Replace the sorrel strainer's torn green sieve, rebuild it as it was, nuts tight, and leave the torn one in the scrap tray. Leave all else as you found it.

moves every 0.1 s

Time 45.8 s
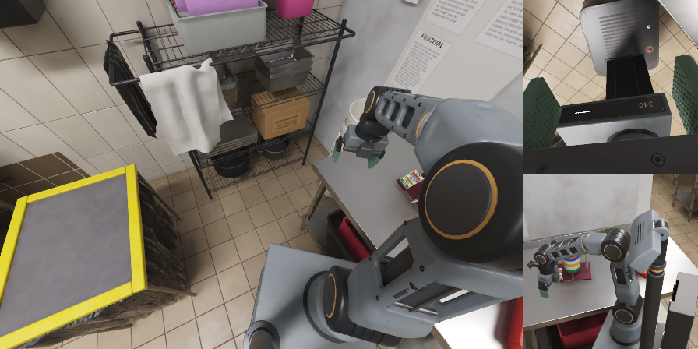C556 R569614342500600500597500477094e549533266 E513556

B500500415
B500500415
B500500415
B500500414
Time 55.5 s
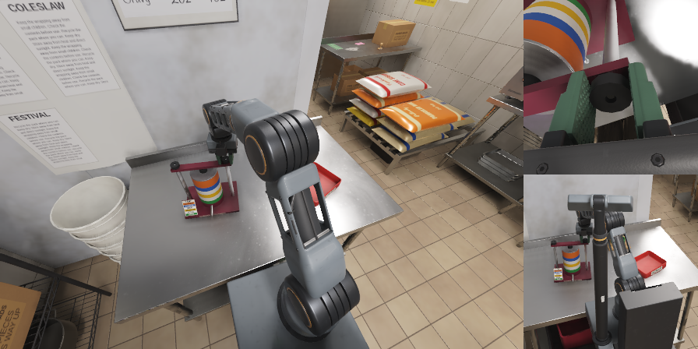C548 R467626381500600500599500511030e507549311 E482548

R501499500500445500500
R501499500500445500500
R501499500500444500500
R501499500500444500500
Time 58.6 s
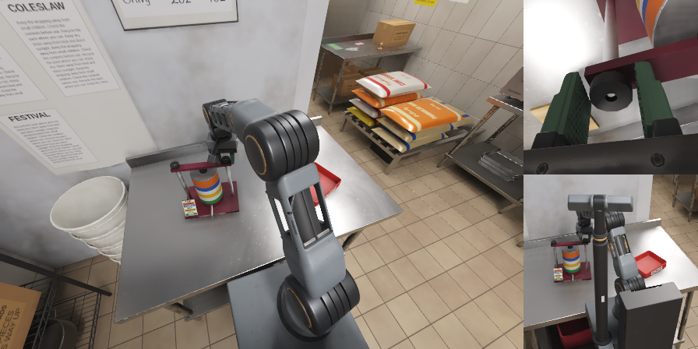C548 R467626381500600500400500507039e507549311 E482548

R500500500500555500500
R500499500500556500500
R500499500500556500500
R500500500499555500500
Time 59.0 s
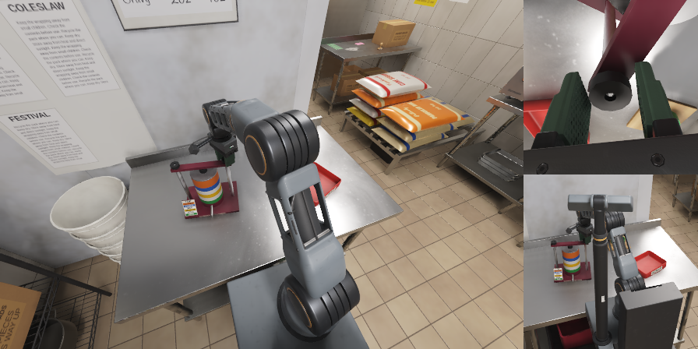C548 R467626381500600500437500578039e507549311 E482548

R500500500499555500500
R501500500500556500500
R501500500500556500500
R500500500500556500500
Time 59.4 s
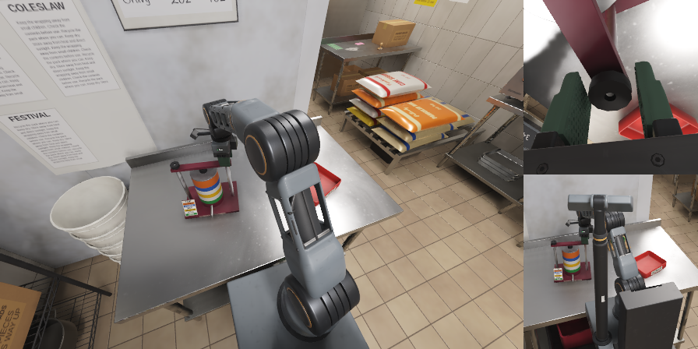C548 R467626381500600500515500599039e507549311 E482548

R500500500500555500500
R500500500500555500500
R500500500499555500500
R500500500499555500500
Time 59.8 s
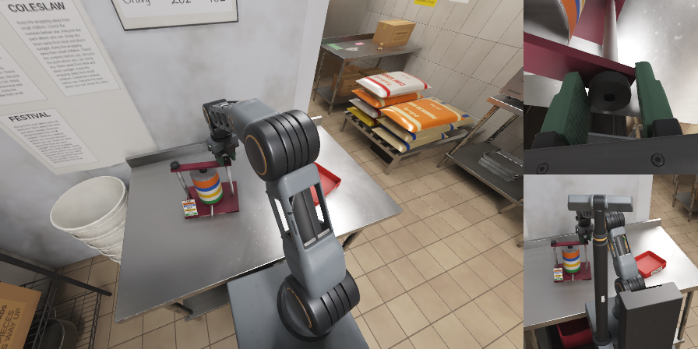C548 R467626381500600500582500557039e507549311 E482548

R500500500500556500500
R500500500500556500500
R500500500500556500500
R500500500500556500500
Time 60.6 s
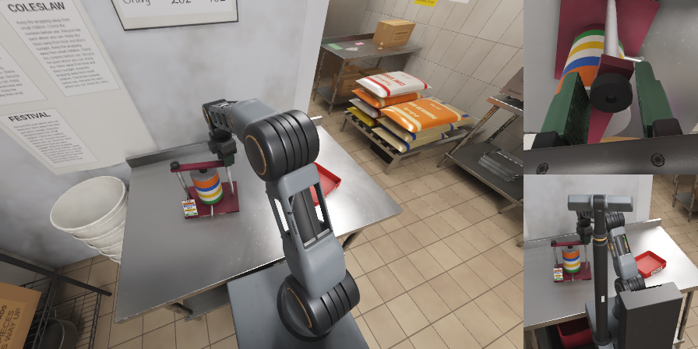C548 R467626381500600500550500413039e507549311 E482548

R500499500500556500500
R500500500500556500500
R500500500500556500500
R500500499500554500500
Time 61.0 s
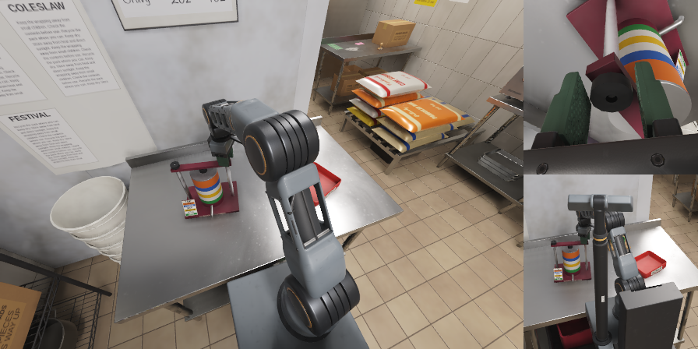C548 R467626381501600500470500405039e507549311 E482548

R500500500500545501500
R500500500500534501500
R500500500500519500500
hold
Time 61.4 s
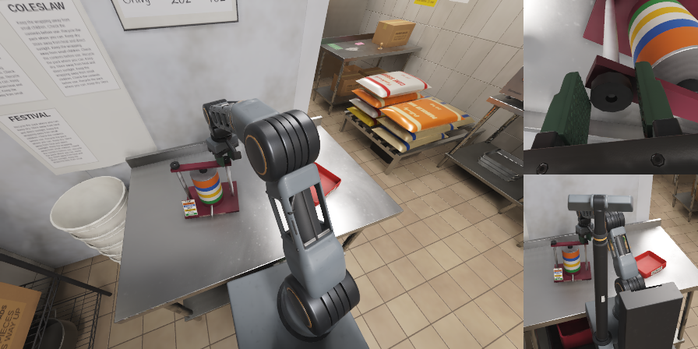C548 R467626381500600500427500432039e507549311 E482548

hold
R500500500500500500461
hold
hold
hold
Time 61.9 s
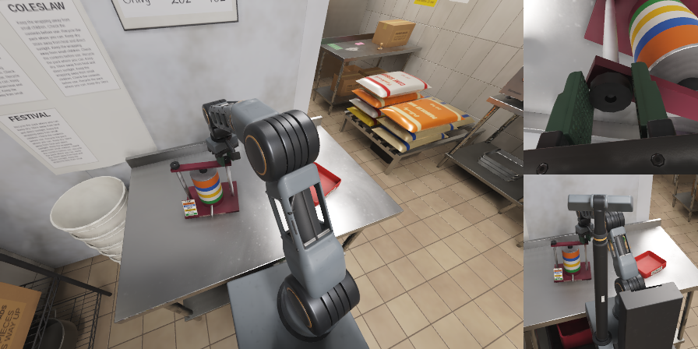C548 R467626381500600500426500432030e507549311 E482548

hold
hold
R500500500500498500500
R500499500500487500500
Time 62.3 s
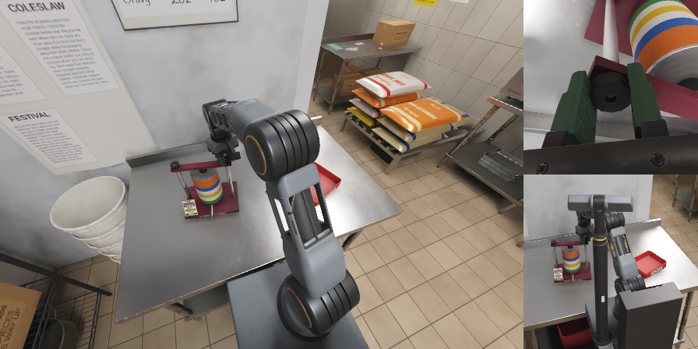C548 R467626381500600500427500432029e507549311 E482548

R500499500500474500500
R500499500500460500500
R500499500500450500500
R500499500500445500500
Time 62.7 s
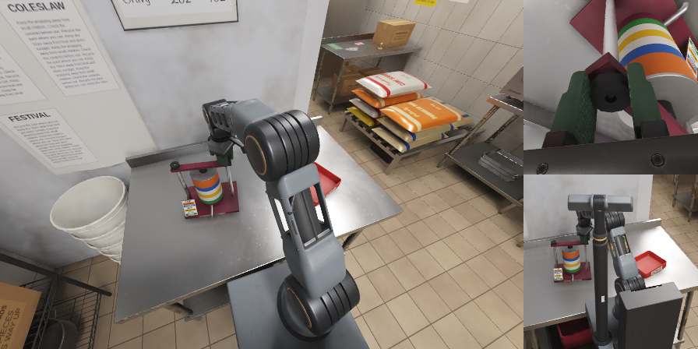C548 R467626381500600500474500404029e507549311 E482548

R500499500500445500500
R500499500500444500500
R500499500500445500500
R500499500500444500500
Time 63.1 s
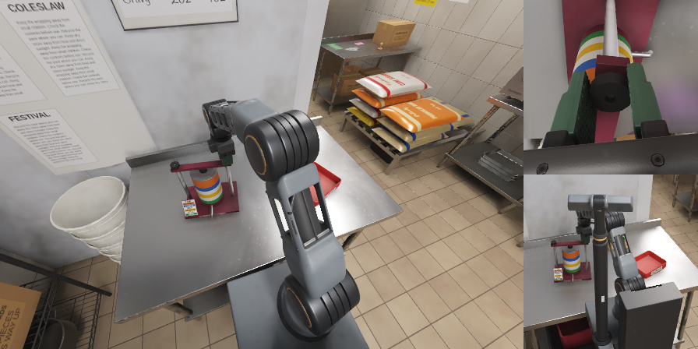C548 R467626381500600500553500415029e507549311 E482548

R500499500500445500500
R500498500500445500500
R500498500500444500500
R501498500500444501500
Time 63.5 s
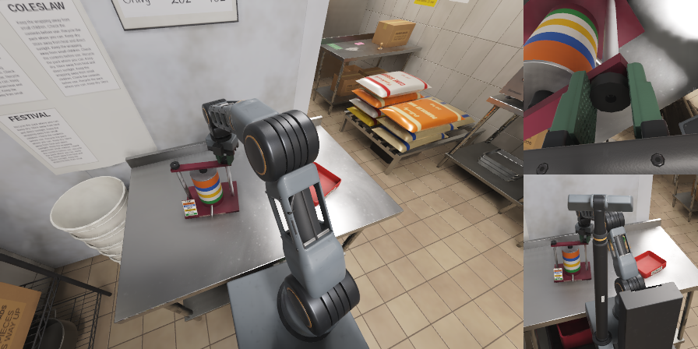C548 R467626381500600500598499482029e507549311 E482548

R501498500500445501500
R501498500500445501500
R501498500500444501500
R500498500500445501500
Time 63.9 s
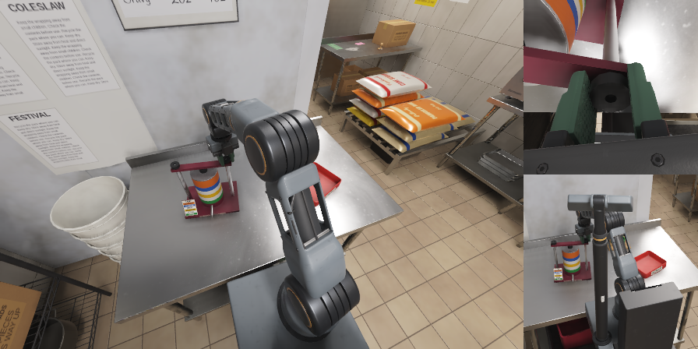C548 R467626381501600500580500560029e507549311 E482548

R500498500500445501500
R501498500500444501500
R501498500500444501500
R501498500500444500500
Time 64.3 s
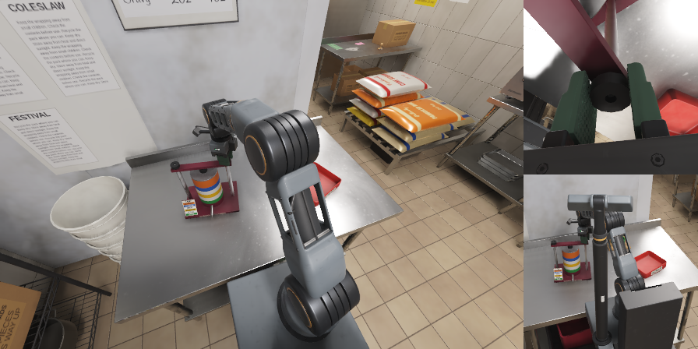C548 R467626381500600500511500599029e507549311 E482548

R501497500500444500500
R501497500500444500500
R501497500500445500500
R501497500500445500500
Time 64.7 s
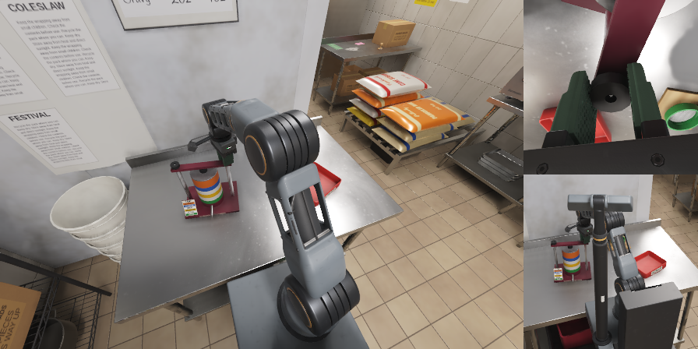C548 R467626381500600500434500575029e507549311 E482548

R501497500500444501500
R501497500500444501500
R501497500500445500500
R501497500500454501500
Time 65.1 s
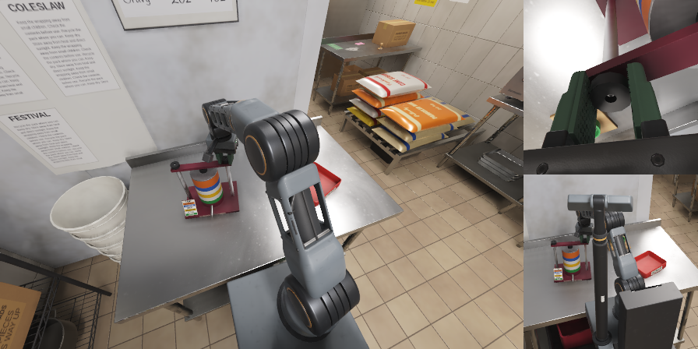C548 R467625380501600500400501503029e507549311 E482548

R501497500500467501500
R501497500500481501500
hold
hold
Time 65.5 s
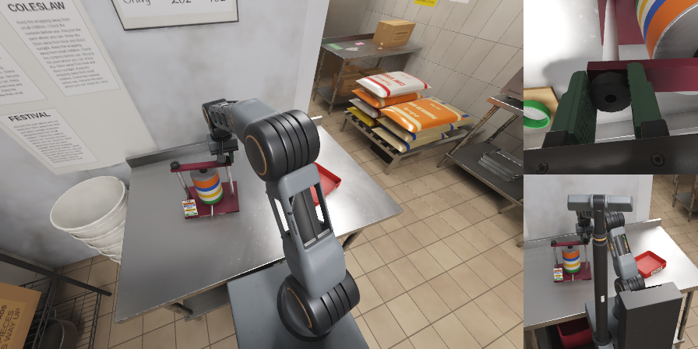C548 R467625380500600500404500471029e507549311 E482548

hold
R500497500500501500510
hold
hold
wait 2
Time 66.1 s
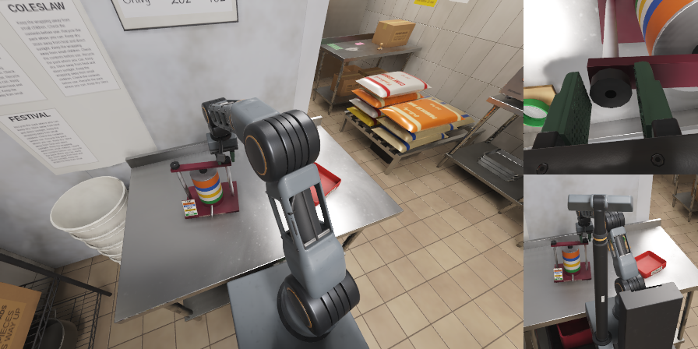C548 R467624381500600500404500472039e507549311 E482548

hold
R501501500499506500500
R501500500500518500500
R500500500500533500500
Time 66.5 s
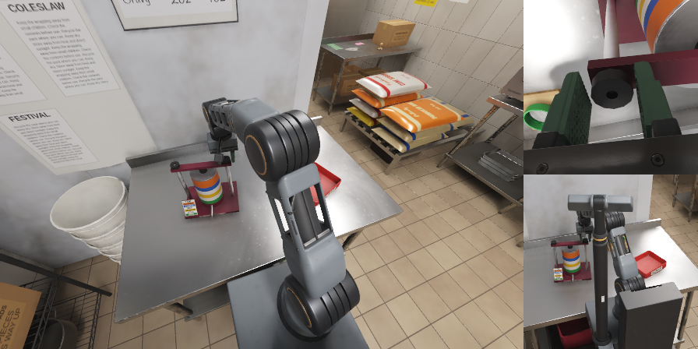C548 R467625381500600500401500483039e507549311 E482548

R500500499500546500500
R500500500500553500500
R500500500500555500500
R500500500500555500500
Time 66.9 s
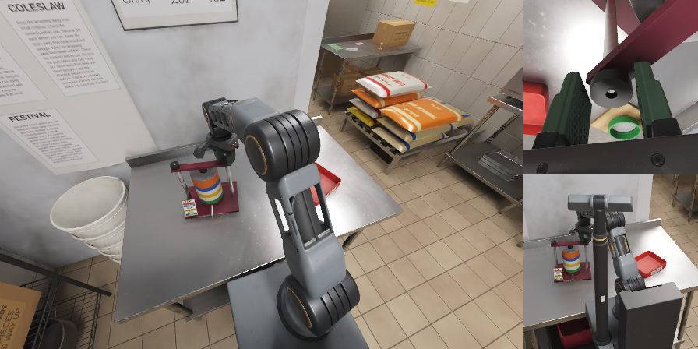C548 R467625381500600500416500554039e507549311 E482548

R500501500500556500500
R500500500500556500500
R500500500499556500500
R500500500500556500500
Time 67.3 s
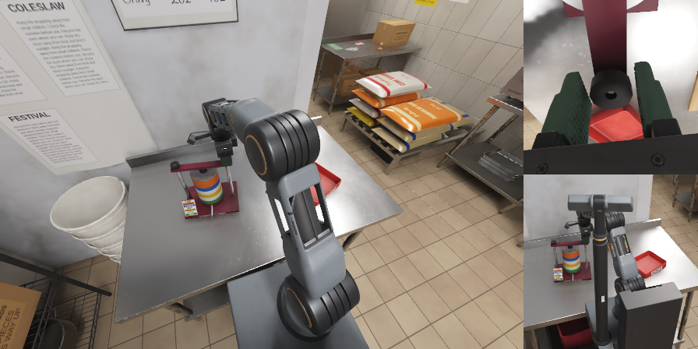C548 R467625381500600500483500599039e507549311 E482548

R500500500500555500500
R500500500500555500500
R500500500500556500500
R500500500500556500500
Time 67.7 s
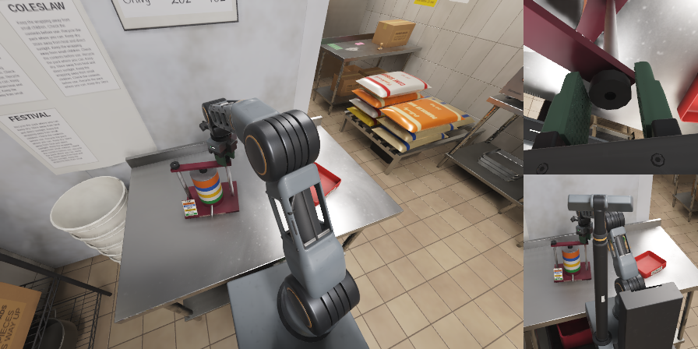C548 R467625381500600500561500579039e507549311 E482548

R500500500500556500500
R500500500500556500500
R500500500500555500500
R500500500500555501500
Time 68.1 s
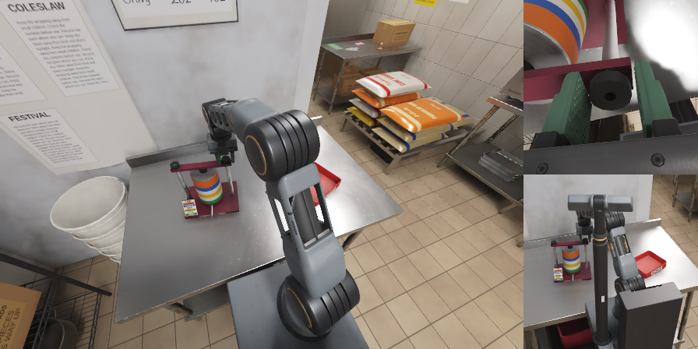C548 R467625381501600500600499508039e507549311 E482548

R500500500500555501500
R501500500499556500500
R500500500499556500500
R500501500500555500500
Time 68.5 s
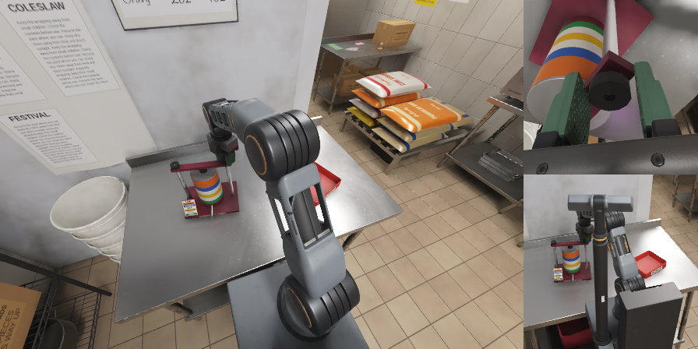C548 R467625381500600500580500440039e507549311 E482548

R500500500500555500500
R500500500500555500500
R500500500500555500500
R500500500500555500500
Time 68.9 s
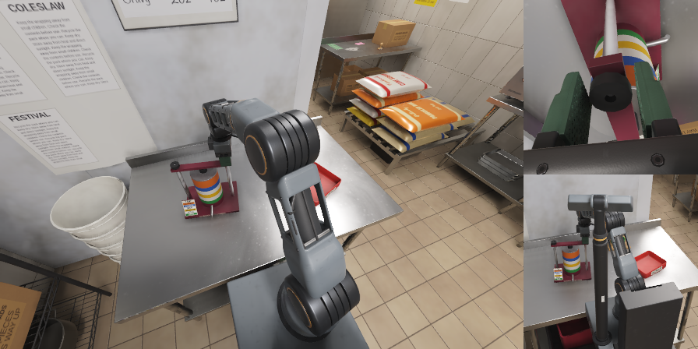C548 R467625381500600500501500400039e507549311 E482548

R500500500500556500500
R500500500500551500500
R500500500500541500500
R500500500500526500500
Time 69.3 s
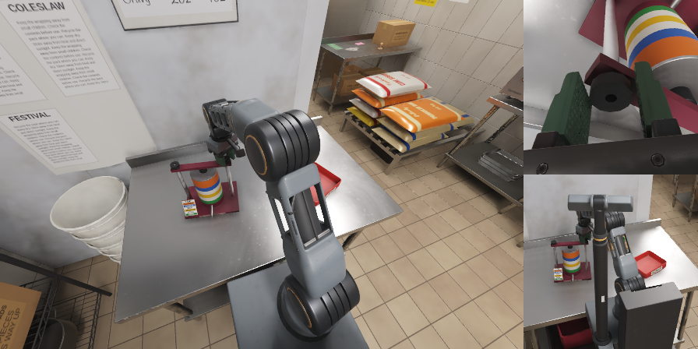C548 R467625381500600500434500425039e507549311 E482548

R500500500500512500500
hold
hold
R500500500500499500461
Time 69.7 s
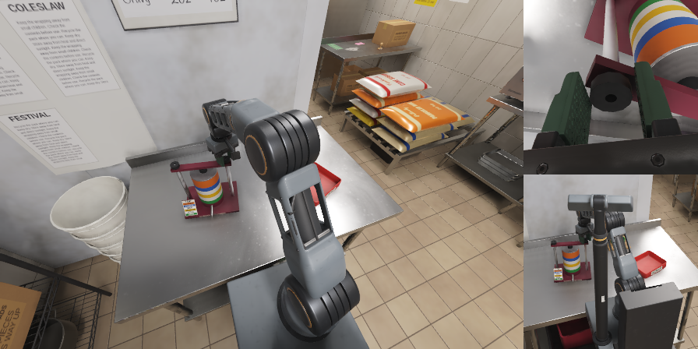C548 R467625381500600500426500432039e507549311 E482548

hold
hold
hold
hold
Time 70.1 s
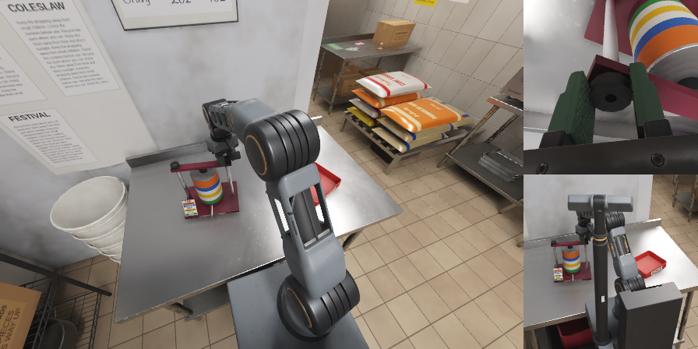C548 R467625381500600500427500432031e507549311 E482548

hold
R500500500500493500500
R500500500500481500500
R500500500500467500500
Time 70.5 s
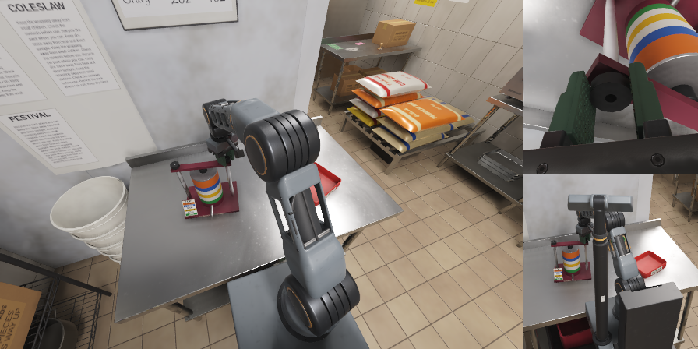C548 R467625381500600500441500419031e507549311 E482548

R500500500500455500500
R500499500500448500500
R500499500500445500500
R500499500500444500500
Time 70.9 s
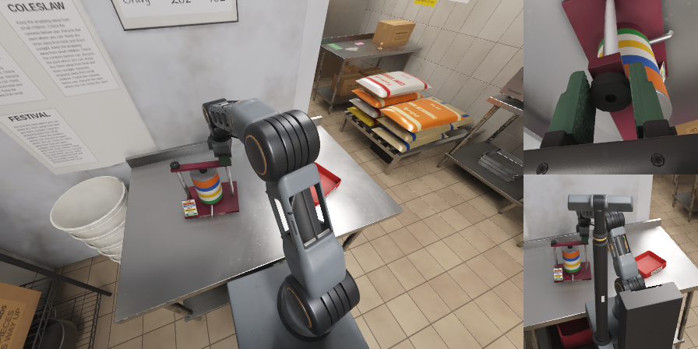C548 R467625381500600500514500401031e507549311 E482548

R500499500500444500500
R500499500500444500500
R500499500500445500500
R500499500500444500500
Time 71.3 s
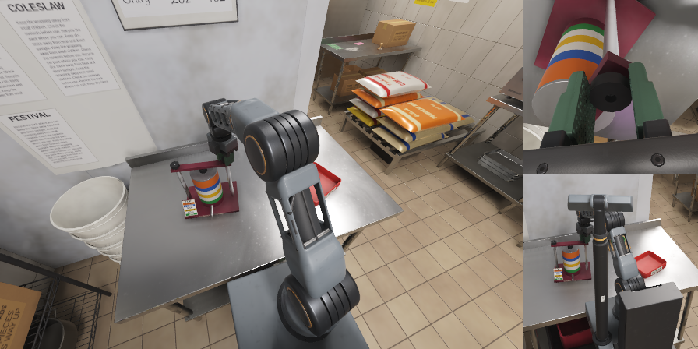C548 R467625381500600500582499443031e507549311 E482548

R500499500500444500500
R500499500500444501500
R500499500500445501500
R501499500501445501500
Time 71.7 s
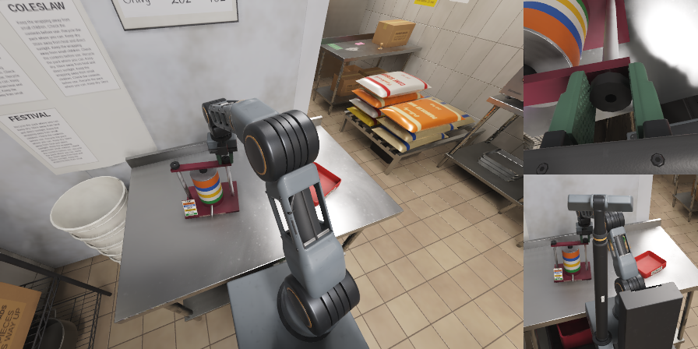C548 R467625381501600500597500522031e507549311 E482548

R501498500501445501500
R501498500500444500500
R501498500500445500500
R501498500500445501500
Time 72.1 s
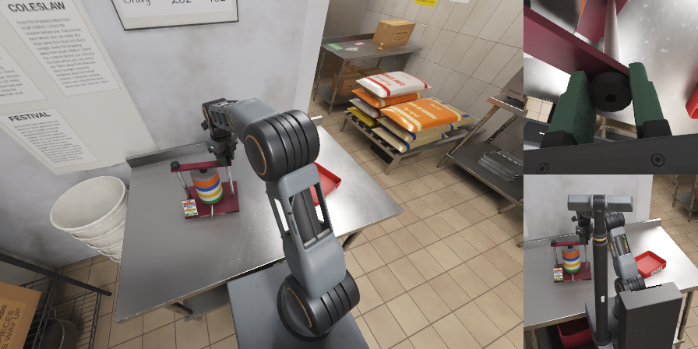C548 R467625381500600500550500587031e507549311 E482548

R501498500500444500500
R501498500500444500500
R501498500500445500500
R501498500500444500500
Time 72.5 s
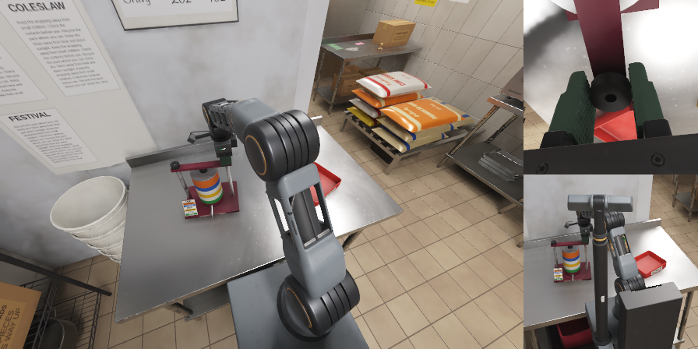C548 R467625381500600500470500595031e507549311 E482548

R501498500500444500500
R501498500500444500500
R501498500500445500500
R501497500500444500500
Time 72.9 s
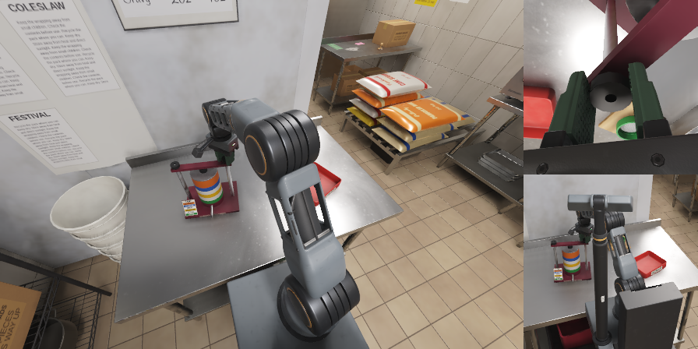C548 R467625380500600500409500542031e507549311 E482548

R501497500500444500500
R501497500500450500500
R501497501500460500500
R501497501500474500500
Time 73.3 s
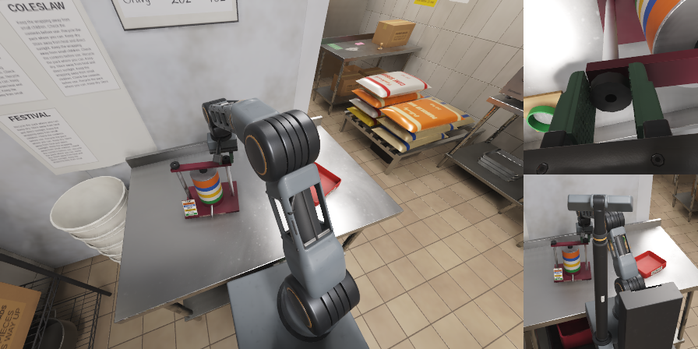C548 R467625381500600500403500477031e507549311 E482548

R501497501500488500500
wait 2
R500497500500500500510
R500497500500501500508
hold
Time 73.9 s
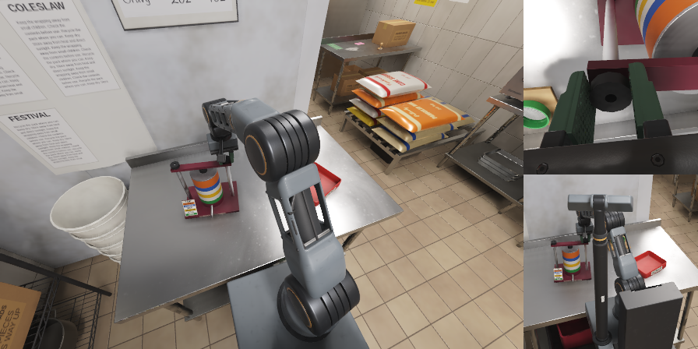C548 R467625380500600500404500471031e507549311 E482548

hold
R501498500500500500500
R501501500
R500501500500502500500
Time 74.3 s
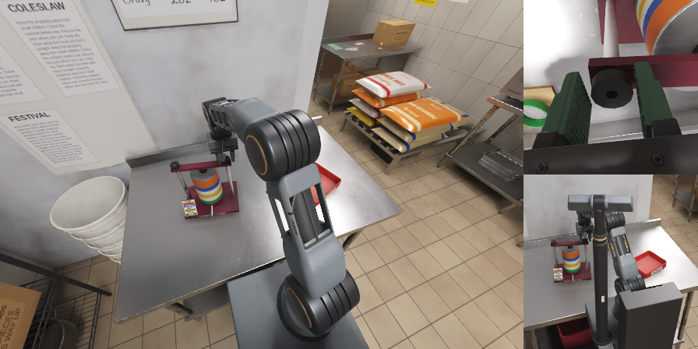C548 R467624381500600500404500471039e507549311 E482548

R500500500500513500500
R500500500500526500500
R500501500500540500500
R500501500500550500500
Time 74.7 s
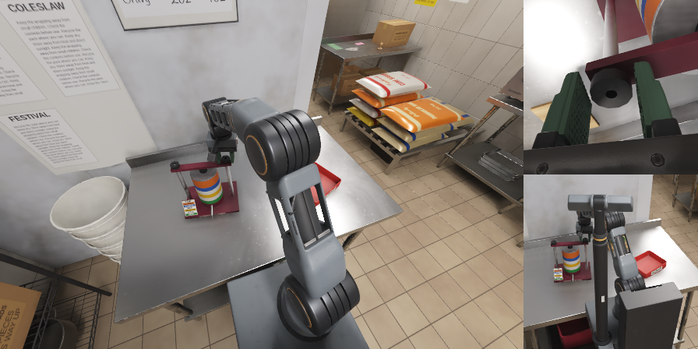C548 R467624381500600500400500507039e507549311 E482548

R500500500499555500500
R500500500499556500500
R500500500500556500500
R500500500500555500500
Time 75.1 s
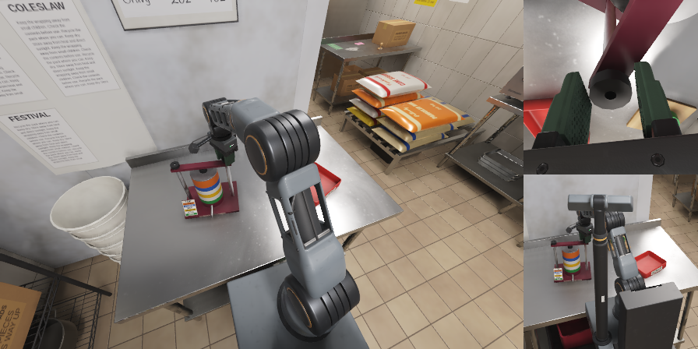C548 R467625381500600500437500578039e507549311 E482548

R500500500500555500500
R500500500499556500500
R500500500499556500500
R500500500500555500500
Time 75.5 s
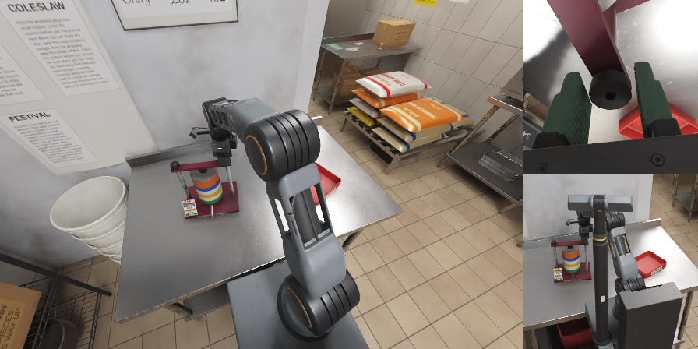C548 R467625381500600500514500599039e507549311 E482548

R501500500500555500500
R500500500500555500500
R500500500499556500500
R500500500499555500500
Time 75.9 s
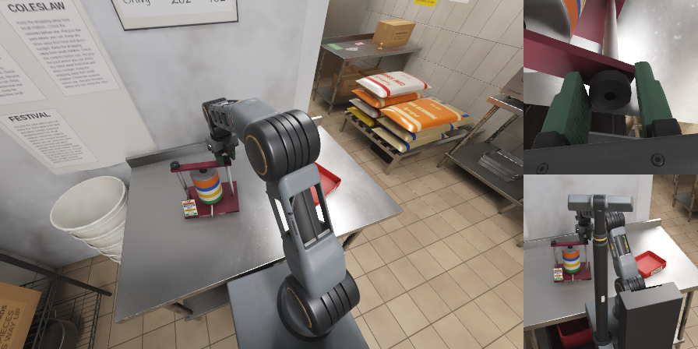C548 R467625381500600500582500557039e507549311 E482548

R500500500500556500500
R500500500500556500500
R500500500500555500500
R500500500500556500500
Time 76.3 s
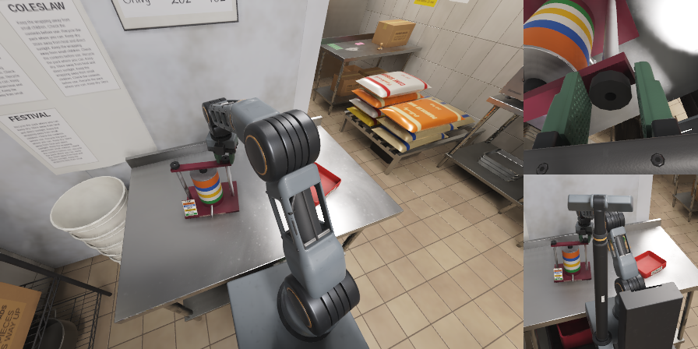C548 R467625381500600500598500478039e507549311 E482548

R500501500499556500500
R500500500499556500500
R500500500500556500500
R500500500500555500500
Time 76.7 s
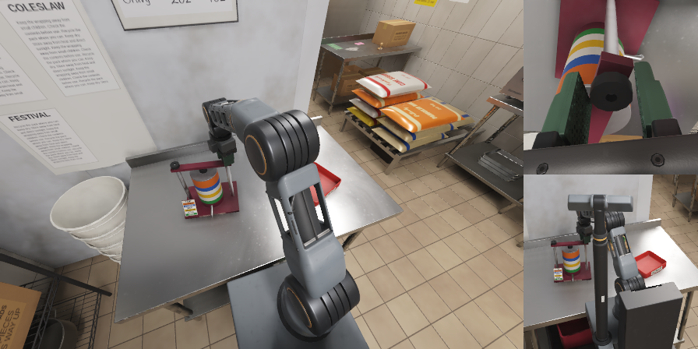C548 R467625381500600500549500413039e507549311 E482548

R500500500500555500500
R501500500500556500500
R500500500500555500500
R500500500500553500500
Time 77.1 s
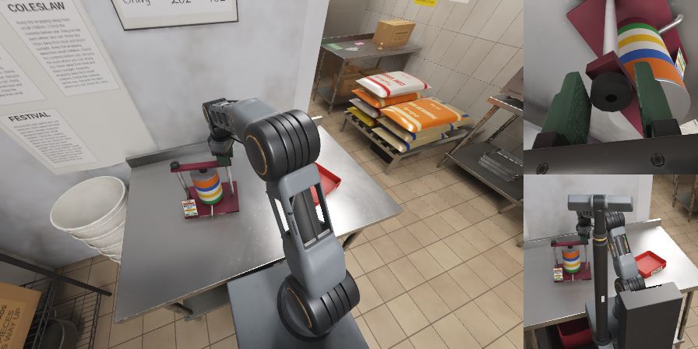C548 R467625381500600500469500405039e507549311 E482548

R500500500500545500500
R500500500500535500500
R500500500500519500500
hold
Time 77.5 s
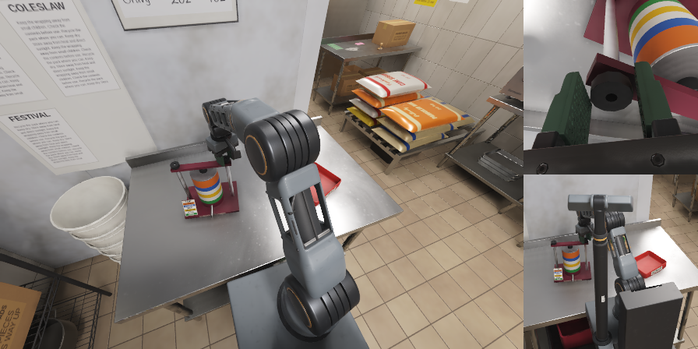C548 R467625381500600500427500432039e507549311 E482548

hold
R500500500500499500461
hold
R500500500500500500500
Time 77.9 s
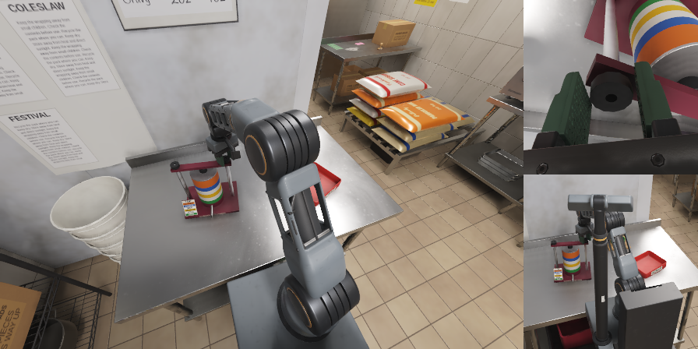C548 R467625381500600500427500432039e507549311 E482548

hold
hold
hold
R501500500500498500500
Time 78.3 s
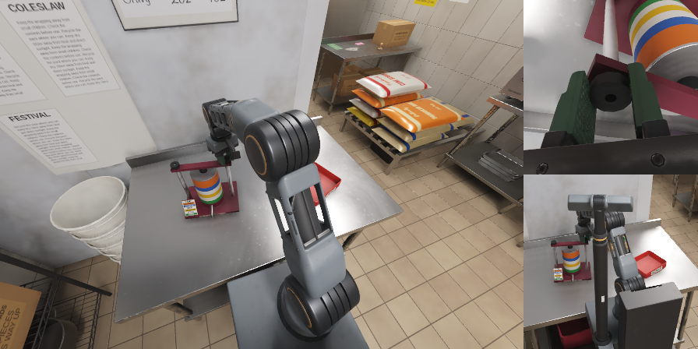C548 R467625381500600500426500432030e507549311 E482548

R501500500500487500500
R501499500500474500500
R501499500500461500500
R500499500500450500500
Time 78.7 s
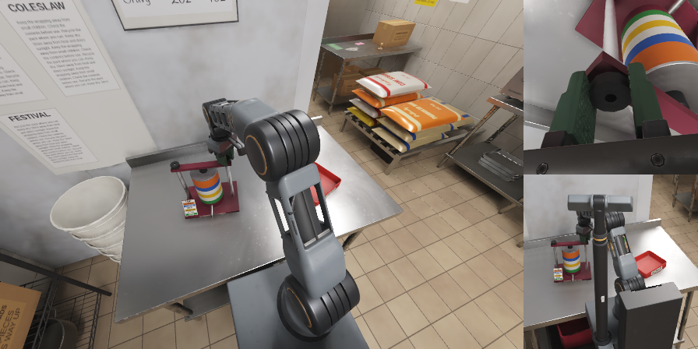C548 R467625381500600500454500411030e507549311 E482548

R500499500500445500500
R500499500500444500500
R501499500500444500500
R501499500500444500500
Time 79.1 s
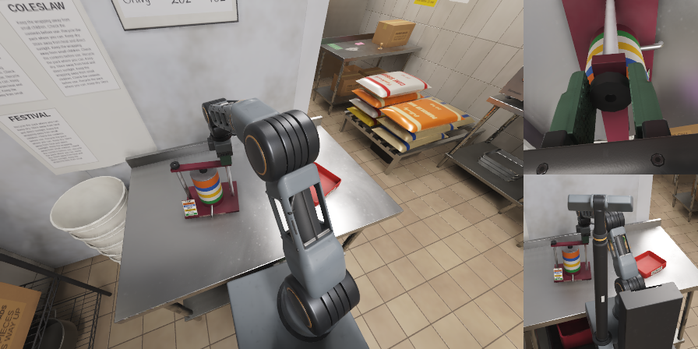C548 R467625381500600500534500406030e507549311 E482548

R501499500500444500500
R501499500500445500500
R501499500500444500500
R501499500500444501500
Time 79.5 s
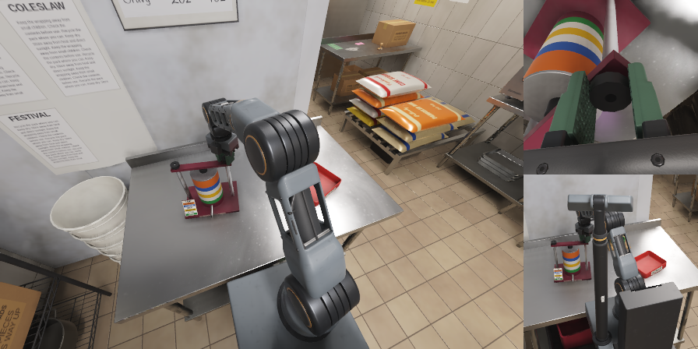C548 R467625381500600500592499461030e507549311 E482548

R500498500500444501500
R500498500501444501500
R501498500501444501500
R501498500500445500500
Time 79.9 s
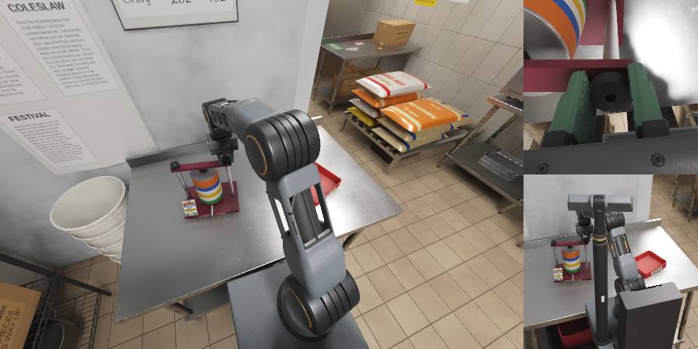C548 R467625381500600500591500542030e507549311 E482548

R501498500500445500500
R501498500500444500500
R501498500500444500500
R501498500500444500500
